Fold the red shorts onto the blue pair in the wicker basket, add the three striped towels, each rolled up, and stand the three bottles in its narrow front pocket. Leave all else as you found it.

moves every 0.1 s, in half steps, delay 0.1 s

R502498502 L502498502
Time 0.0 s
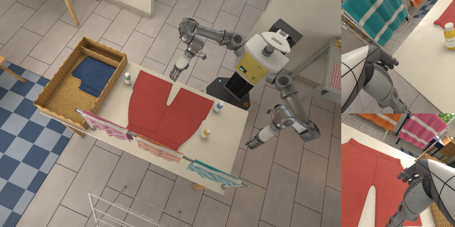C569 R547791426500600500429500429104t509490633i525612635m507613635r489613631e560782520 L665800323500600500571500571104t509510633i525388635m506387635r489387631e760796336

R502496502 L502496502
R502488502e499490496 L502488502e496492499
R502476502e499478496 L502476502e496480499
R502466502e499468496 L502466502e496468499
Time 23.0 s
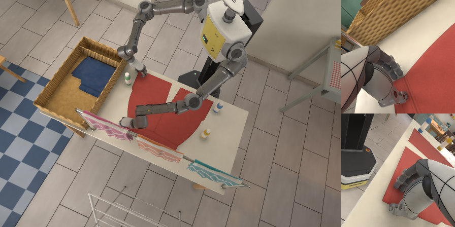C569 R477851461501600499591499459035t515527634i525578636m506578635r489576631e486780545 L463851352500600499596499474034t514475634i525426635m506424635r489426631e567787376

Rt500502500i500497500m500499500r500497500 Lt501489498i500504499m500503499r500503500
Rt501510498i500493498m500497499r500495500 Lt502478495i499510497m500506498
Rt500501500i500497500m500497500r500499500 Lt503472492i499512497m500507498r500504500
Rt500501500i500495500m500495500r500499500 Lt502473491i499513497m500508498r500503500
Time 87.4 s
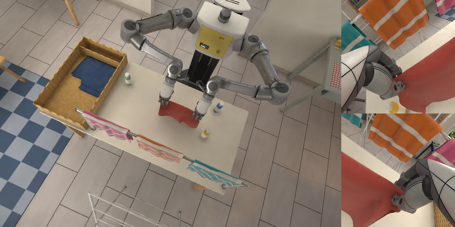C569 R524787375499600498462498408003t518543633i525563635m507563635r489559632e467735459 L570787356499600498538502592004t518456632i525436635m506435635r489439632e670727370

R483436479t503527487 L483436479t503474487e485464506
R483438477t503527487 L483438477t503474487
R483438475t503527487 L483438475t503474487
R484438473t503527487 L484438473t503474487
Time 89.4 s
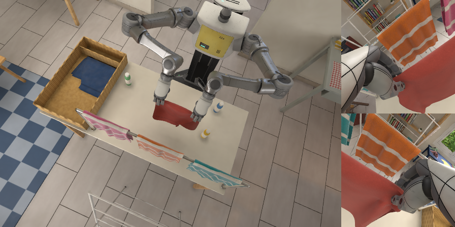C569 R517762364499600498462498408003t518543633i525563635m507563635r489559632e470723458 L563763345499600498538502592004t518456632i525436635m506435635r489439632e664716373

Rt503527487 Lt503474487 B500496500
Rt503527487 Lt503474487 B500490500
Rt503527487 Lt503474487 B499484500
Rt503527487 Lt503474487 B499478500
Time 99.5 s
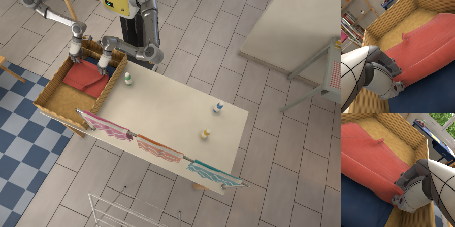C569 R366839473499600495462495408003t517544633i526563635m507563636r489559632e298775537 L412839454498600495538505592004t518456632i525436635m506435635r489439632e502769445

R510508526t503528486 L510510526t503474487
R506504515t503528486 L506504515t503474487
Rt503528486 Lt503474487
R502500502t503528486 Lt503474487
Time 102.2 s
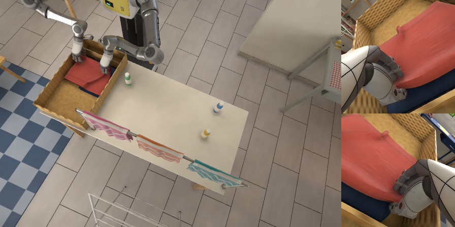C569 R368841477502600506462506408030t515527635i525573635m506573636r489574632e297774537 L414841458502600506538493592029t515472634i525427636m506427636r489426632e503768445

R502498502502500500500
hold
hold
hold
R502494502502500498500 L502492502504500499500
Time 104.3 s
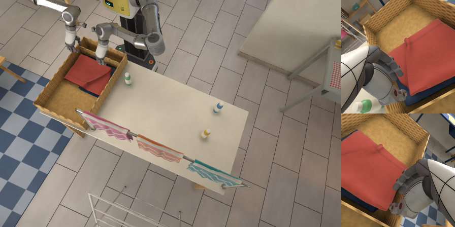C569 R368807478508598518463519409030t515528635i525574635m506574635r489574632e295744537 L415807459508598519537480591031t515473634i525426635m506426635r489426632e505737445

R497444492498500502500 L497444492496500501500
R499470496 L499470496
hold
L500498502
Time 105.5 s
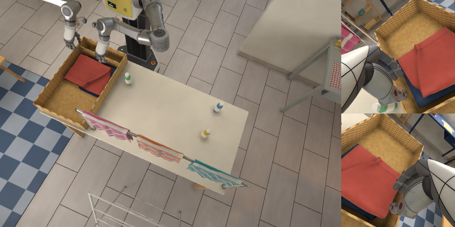C569 R377797473507598516462517409030t515528635i525574635m506574635r489574632e305739532 L423797453507598516538482591031t515473634i525426635m506426635r489426632e515732442

B501540500
B501546500
B501551501
B502555501
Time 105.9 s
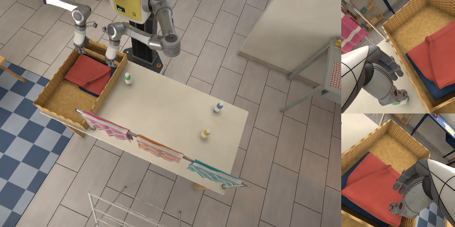C569 R394797465507598516462517409030t515528635i525574635m506574635r489574632e323739524 L441797445507598516538482591031t515473634i525426635m506426635r489426632e533732434

B502559500
B502563500
B502566501
B502568501
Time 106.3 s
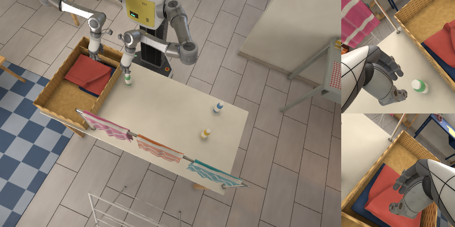C569 R420797453507598516463517409030t515528635i525574635m506574635r489574632e348739513 L466797434507598516538482591031t515473634i525426635m506426635r489426632e558732422

B502570500
B502571500
B502572501
B502572501
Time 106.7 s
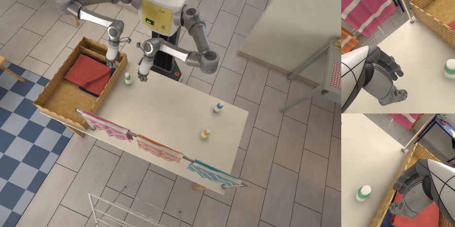C569 R449797440507598516463517409030t515528635i525574635m506574635r489574632e377739500 L495797421507598516537482591031t515473634i525426635m506426635r489426632e587732410

B502571500
B502569500
B502568500
B502566500
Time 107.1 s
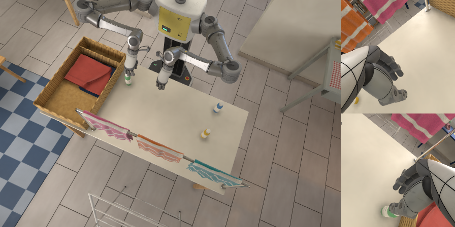C569 R477797427506598516463517409030t515528635i525574635m506574635r489574632e405739487 L524797408507598516537482591031t515473634i525426635m506426635r489426632e615732397

B502563501
B502559501
B502555500
B502550500
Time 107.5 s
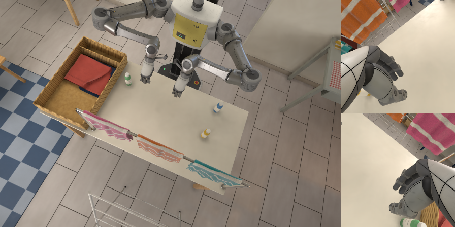C569 R502797416506598516463517409030t515528635i525574635m506574635r489574632e429739476 L548797397507598517537482591031t515473634i525426635m506426635r489426632e640732386

B501545500
B501540500
B501535500
B501528501
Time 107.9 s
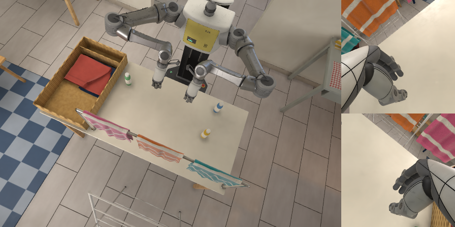C569 R519797409506599516463517409030t515528635i525574635m506574635r489574632e446739469 L565797390507598516537482591031t515473634i525426635m506426635r489426632e656732379

B501522501
B500516500
B500509499
hold
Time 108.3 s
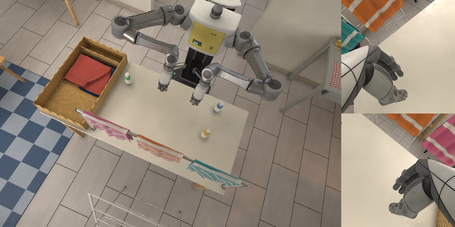C569 R526797406506598516463517409030t515528635i525574635m506574635r489574632e453739466 L572797387507598517537482591031t515473634i525426635m506426635r489426632e663732376

hold
hold
hold
hold
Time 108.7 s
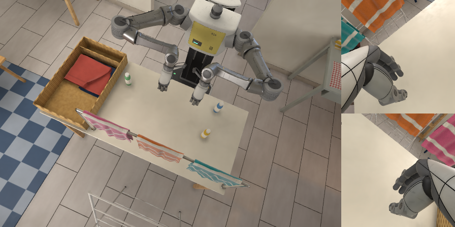C569 R525797406507598516463517409030t515528635i525574635m506574635r489574632e453739466 L571797387507598516537482591031t515473634i525426635m506426635r489426632e663732376

hold
hold
hold
hold
R500496498498500500500
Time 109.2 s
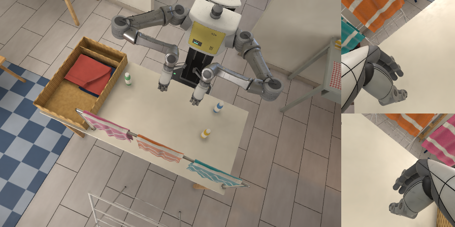C569 R525797406506598516463517409030t515528635i525574635m506574635r489574632e453739466 L571797387507598516537482591031t515473634i525426635m506426635r489426632e663732376

R499492490494498499500
R497486479488496500500
R494480471484492500500
R493474463478490499500e492504513
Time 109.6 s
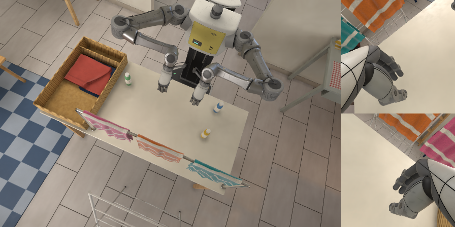C569 R524795401506599508466510406030t515528635i525574635m506574635r489574632e452739467 L571797387507598516537482591031t515473634i525426635m506426635r489426632e663732376

R490466454471488502500e492500515
R485458449467486505500e489502519
R481448447463484507500e487508522
R480438445458480510500e486510524
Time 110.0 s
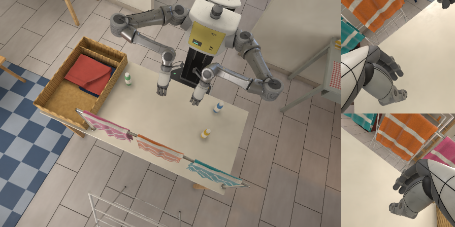C569 R521786389503599485477487404030t515528635i525574635m506574635r489574632e450739471 L571797387507598516537482591031t515473634i525426635m506426635r489426632e663732376

R475430446453478516500e486508528
R473424452450474523500e487504533
R473420460449472531500e485506534
R474416468448472539500e485508534
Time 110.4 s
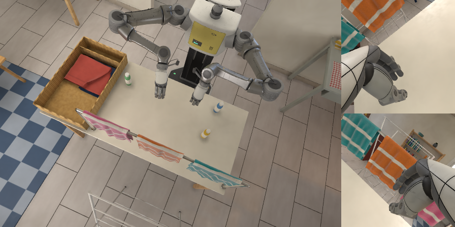C569 R515769376493587452501452412030t515528635i525574635m506574635r489574632e447739478 L571797387507598516537482591031t515473634i525426635m506426635r489426632e663732376

R477418479447472547500e485508536
R481424489448470555500e487512536
R488432500450470566500e487512536
R497446508452470578500e487504536
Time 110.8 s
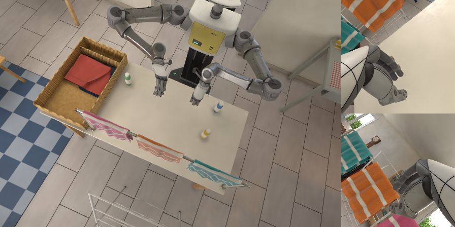C569 R510751372476555420543432440030t515528635i525574635m506574635r489574632e444740486 L571797387507598516537482591031t515473634i525426635m506426635r489426632e663732376

R516460512456466593500e494498525
R539476510458464607500e496492512
R556494506458462621500e505484493
R562518503461464634500e509480481
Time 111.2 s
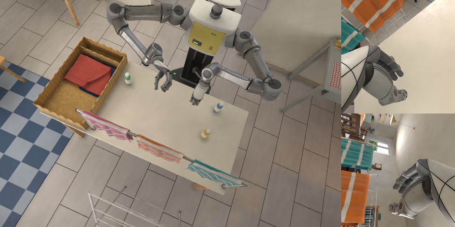C569 R517743373476504403594477476030t515528635i525574635m506574635r489574632e444737489 L571797387507598516537482591031t515473634i525426635m506426635r489426632e663732376

R554540502460466640500e511476477
R538556499462466642500e511472479
R515570494465468643500
R492578489470472641500
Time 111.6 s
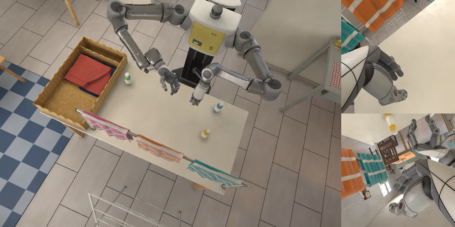C569 R526754373519468407569571490030t515528635i525574635m506574635r489574632e446731485 L571797387507598516537482591031t515473634i525426635m506426635r489426632e663732376

R466580483473476635500
R445574476477478630500
R425566473482482625500
R407552473487486619500
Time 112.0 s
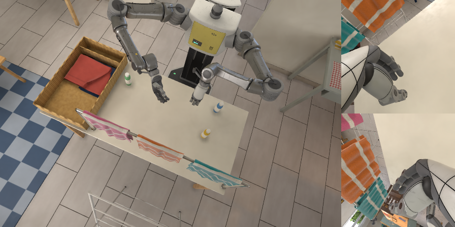C569 R515772368559492419480595476030t515528635i525574635m506574635r489574632e448725483 L571797387507598516537482591031t515473634i525426635m506426635r489426632e663732376

R397536471490492610500
R395520473494494600500
R396504475497498592500
R402494478498500583500
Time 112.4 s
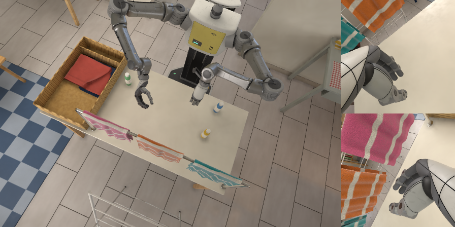C569 R491779362554533423421553468030t515528635i525574635m506574635r489574632e451719481 L571797387507598516537482591031t515473634i525426635m506426635r489426632e663732376

R412486481500502571500
R423480485499504561500
R439480491501504549500
R454480493501504536500
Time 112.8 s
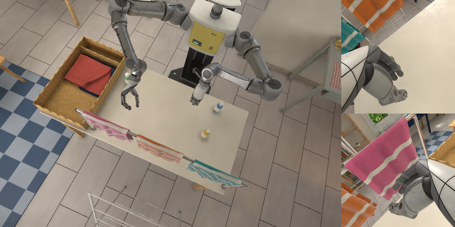C569 R472777358532554422406511468030t515528635i525574635m506574635r489574632e452716480 L571797387507598516537482591031t515473634i525426635m506426635r489426632e663732376

R472486496501504522500
R488492500500502512500
R498496502
hold
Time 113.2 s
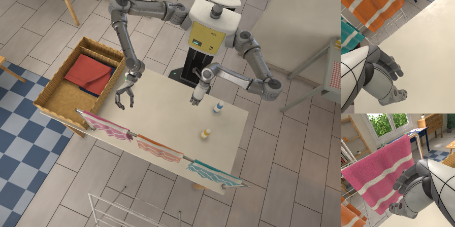C569 R467775357525558422405500470030t515528635i525574635m506574635r489574632e453715480 L571797387507598516537482591031t515473634i525426635m506426635r489426632e663732376

hold
hold
hold
R506498503
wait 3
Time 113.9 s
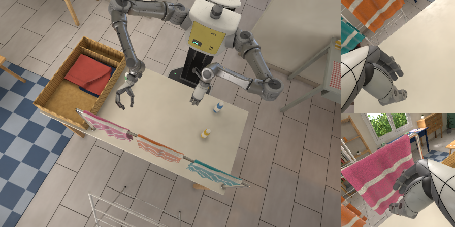C569 R468775357525558422405500470030t515528635i525574635m506574635r489574632e453715480 L571797387507598516537482591031t515473634i525426635m506426635r489426632e663732376

L500498500
L496494497497504504500
L489488494495510507500
L481482489490516511500e506494503
L474474484486520512500e508488503
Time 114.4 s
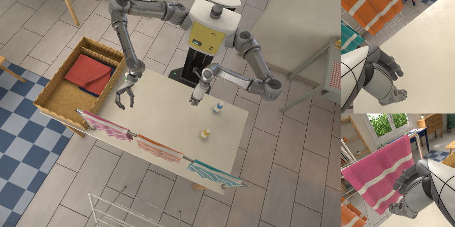C569 R468775357525558422405500470030t515528635i525574635m506574635r489574632e453715480 L569796386504599513543486589031t515473634i525426635m506426635r489426632e664732376

L469466479482526516500e509490505
L465456477475534519500e517492507
L461446476469540520500e519490507
L460440480463546521500e521488509
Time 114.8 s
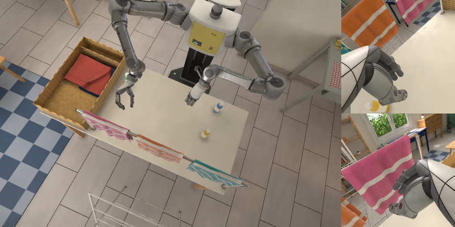C569 R468775357525558422405500470030t515528635i525574635m506574635r489574632e453715480 L561788380494600497562506578031t515473634i525426635m506426635r489426632e667728378

L460432484455554520500e527488510
L463424491447560517500e529488512
L468422499437564513500e531488512
L476422511428568510500e534488515
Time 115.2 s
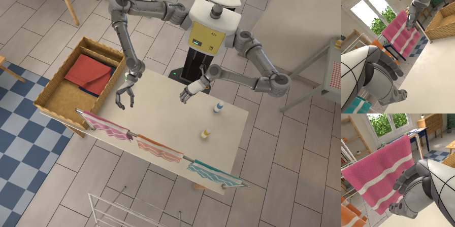C569 R468775357525558422405500470030t515528635i525574635m506574635r489574632e453715480 L551772376475592469585536538031t515473634i525426635m506426635r489426632e672724380

L484428524421570505500e532488517
L493442535413572498500e532488517
L502456543404574492500e534488517
L512474544399572488500e532486519
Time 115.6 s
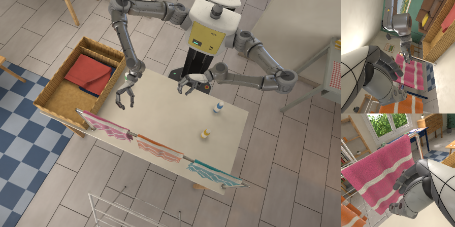C569 R468775357525558422405500470030t515528635i525574635m506574635r489574632e453715480 L546756380449561439586537464031t515473634i525426635m506426635r489426632e680720385

L519494535393566483500e528490516
L518508515390560480500e521496511
L516516490388552478500
L513524467388542476500
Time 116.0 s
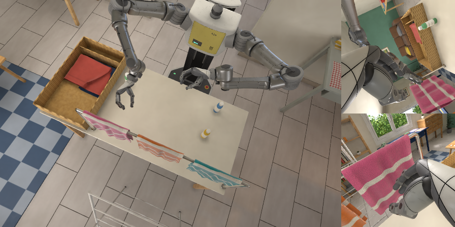C569 R468775357525558422405500470030t515528635i525574635m506574635r489574632e453715480 L549754386423515439557475422031t515473634i525426635m506426635r489426632e685718388

L515530452389538474500
L521540440389534468500
L528546429394532463500e498498500
L534548420397528459500e498504498
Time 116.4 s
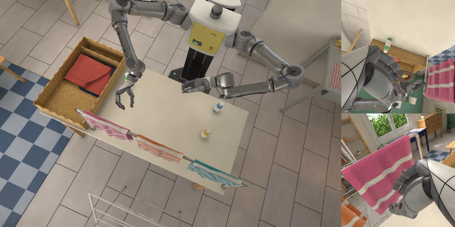C569 R468775357525558422405500470030t515528635i525574635m506574635r489574632e453715480 L552761375407489464525411462031t515473634i525426635m506426635r489426632e685717388

L542550405401524456500e496496499
L549544396406520450500e494494499
L556536393413516447500e494494499
R502498502 L560528389419512448500e492494499
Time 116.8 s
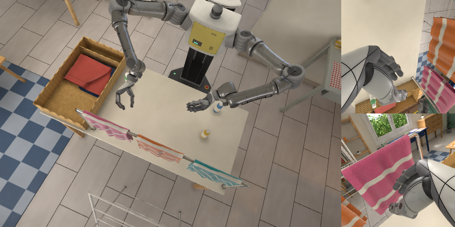C569 R468775357525558422405500470030t515528635i525574635m506574635r489574632e453715480 L561772354401504487492406533031t515473634i525426635m506426635r489426632e686717389

L562520390427508447500e492494499
L566510392435504448500e492496499
L565500400440502451500
L561492410448500456500
